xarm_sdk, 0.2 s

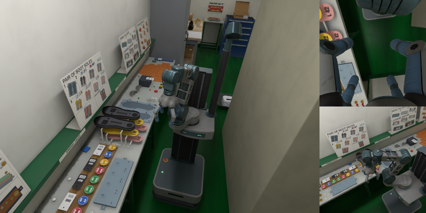R 361 -128 1140, 1 1 -100, 79 62 1, 110, tips 0 -67 159, 63 0 160, 0 63 160, -63 0 160. Base. Camera 1297 12 1855, -81 -16 -56, -23 97 5
arm.set_servo_cartesian([360.6, -128.0, 1140.0, 179.5, -0.1, 128.0])
arm.set_gripper_position(584)
arm.move_thumb(0.0, -66.6, 158.9)
arm.move_index(62.6, 0.0, 159.7)
arm.move_middle(0.0, 62.6, 159.7)
arm.move_ring(-62.6, 0.0, 159.7)
base.move(0.0, 0.0, 0.0)

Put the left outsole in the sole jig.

arm.set_servo_cartesian([336.1, -186.8, 1124.9, 180.2, 0.2, 113.0])
arm.set_gripper_position(720)
arm.move_thumb(0.0, -78.0, 157.7)
arm.move_index(77.5, 0.0, 157.3)
arm.move_middle(0.0, 77.5, 157.3)
arm.move_ring(-77.5, 0.0, 157.3)
